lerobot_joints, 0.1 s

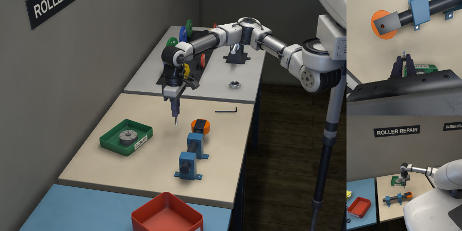R joints 60 98 -88 105 -82 89 -117, 730 -64 138, 1 1 -100, 32 95 1, 11. Torso joints 673. Base. Camera 674 1361 984, 4 -86 -52, -100 -2 -5
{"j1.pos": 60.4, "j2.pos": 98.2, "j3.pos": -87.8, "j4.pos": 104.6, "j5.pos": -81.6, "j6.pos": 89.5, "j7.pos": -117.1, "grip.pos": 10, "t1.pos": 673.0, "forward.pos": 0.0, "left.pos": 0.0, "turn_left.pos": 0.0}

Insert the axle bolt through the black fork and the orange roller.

{"j1.pos": 61.8, "j2.pos": 99.1, "j3.pos": -85.4, "j4.pos": 106.1, "j5.pos": -80.0, "j6.pos": 91.2, "j7.pos": -126.1, "grip.pos": 0, "t1.pos": 673.0, "forward.pos": 0.1, "left.pos": 0.0, "turn_left.pos": 0.0}
